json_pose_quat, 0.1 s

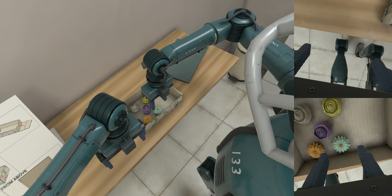R 436 -60 893, 1 0 -100, -6 -100 0, 52. L 352 162 971, 0 1 -100, -6 -100 -1, 110. Base. Camera 142 222 1477, 47 -37 -80, -70 -70 -9
{"right": {"position": [0.436, -0.060, 0.893], "rotation": [0.001, -0.999, 0.032, -0.003], "gripper": 0.052}, "left": {"position": [0.352, 0.162, 0.971], "rotation": [0.003, -1.000, 0.030, -0.001], "gripper": 0.110}, "base": [0.000, 0.000, 0.000]}

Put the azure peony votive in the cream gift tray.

{"right": {"position": [0.443, -0.084, 0.906], "rotation": [0.001, -0.999, 0.041, -0.003], "gripper": 0.053}}
